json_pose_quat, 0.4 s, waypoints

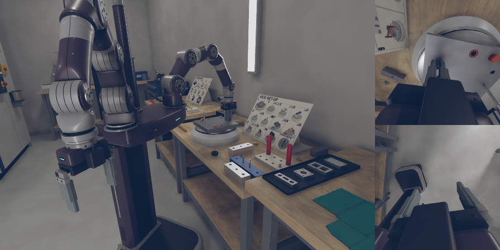R 269 -478 255, 0 0 -100, 0 -100 0, 94. L 217 589 127, 0 0 -100, -61 -79 0, 11. Base. Camera 685 -720 537, -50 81 -30, 86 50 -6
{"right": {"position": [0.269, -0.478, 0.255], "rotation": [0.000, -1.000, 0.000, 0.001], "gripper": 0.094}, "left": {"position": [0.217, 0.589, 0.127], "rotation": [0.001, -0.947, 0.321, 0.000], "gripper": 0.011}, "base": [0.000, 0.000, 0.000]}

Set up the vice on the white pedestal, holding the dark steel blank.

{"right": {"position": [0.269, -0.479, 0.255]}, "left": {"position": [0.218, 0.589, 0.126], "rotation": [0.002, -0.947, 0.321, 0.000], "gripper": 0.000}}
